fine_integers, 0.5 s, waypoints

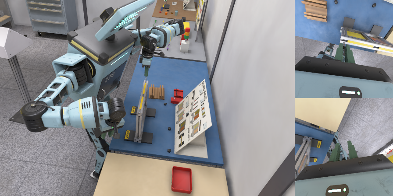R 319 -384 229, -30 0 -95, -47 -87 14, 24. L 274 97 302, 0 0 -100, 36 -93 0, 9. Base. Camera 775 -950 1043, -33 71 -63, 88 46 6
31851,-38432,22932,29355,-7734,-4478,2421,27441,9728,30235,-30876,-5759,15,874,0,0,0

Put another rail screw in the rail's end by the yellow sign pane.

31853,-38429,22928,29354,-7733,-4479,2422,27455,9720,29013,-30876,-5756,17,0,-10,17,2
